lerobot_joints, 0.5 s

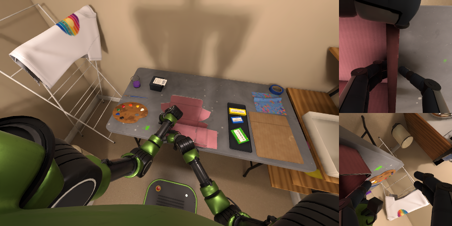R joints -39 -9 104 -2 -47 -84, 414 152 876, 10 87 -48, -81 35 47, 91, tips 0 -61 144, 12 47 147, -12 47 146. L joints -19 14 75 -38 -96 -76, 545 133 780, 5 -4 -100, 7 100 -3, 13, tips 0 15 143, 12 -16 145, -12 -15 144. Torso joints 656. Base. Camera 100 15 1650, 54 12 -83, 21 -98 0
{"right_j1.pos": -38.6, "right_j2.pos": -8.6, "right_j3.pos": 104.1, "right_j4.pos": -1.9, "right_j5.pos": -47.4, "right_j6.pos": -83.5, "right_grip.pos": 72, "right_thumb_x.pos": 0.0, "right_thumb_y.pos": -60.9, "right_thumb_z.pos": 143.6, "right_index_x.pos": 11.5, "right_index_y.pos": 47.4, "right_index_z.pos": 146.5, "right_middle_x.pos": -11.5, "right_middle_y.pos": 47.4, "right_middle_z.pos": 146.5, "left_j1.pos": -18.5, "left_j2.pos": 14.4, "left_j3.pos": 75.3, "left_j4.pos": -37.7, "left_j5.pos": -96.3, "left_j6.pos": -76.3, "left_grip.pos": 11, "left_thumb_x.pos": 0.0, "left_thumb_y.pos": 14.8, "left_thumb_z.pos": 142.6, "left_index_x.pos": 11.5, "left_index_y.pos": -16.3, "left_index_z.pos": 144.7, "left_middle_x.pos": -11.5, "left_middle_y.pos": -15.2, "left_middle_z.pos": 144.5, "t1.pos": 655.9, "forward.pos": 0.0, "left.pos": 0.0, "turn_left.pos": 0.0}

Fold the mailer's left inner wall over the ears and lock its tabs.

{"right_j1.pos": -37.9, "right_j2.pos": -8.6, "right_j3.pos": 104.3, "right_j4.pos": -0.2, "right_j5.pos": -49.6, "right_j6.pos": -84.0, "right_grip.pos": 80, "right_thumb_x.pos": 0.0, "right_thumb_y.pos": -69.6, "right_thumb_z.pos": 142.7, "right_index_x.pos": 11.5, "right_index_y.pos": 47.2, "right_index_z.pos": 146.3, "right_middle_x.pos": -11.5, "right_middle_y.pos": 47.1, "right_middle_z.pos": 146.3, "left_j1.pos": -18.7, "left_j2.pos": 14.8, "left_j3.pos": 73.9, "left_j4.pos": -38.2, "left_j5.pos": -95.8, "left_j6.pos": -75.7, "left_grip.pos": 9, "left_thumb_x.pos": 0.0, "left_thumb_y.pos": 15.2, "left_thumb_z.pos": 142.6, "left_index_x.pos": 11.5, "left_index_y.pos": -13.3, "left_index_z.pos": 143.2, "left_middle_x.pos": -11.5, "left_middle_y.pos": -13.9, "left_middle_z.pos": 144.2, "t1.pos": 655.5, "forward.pos": -0.2, "left.pos": 0.0, "turn_left.pos": 0.0}
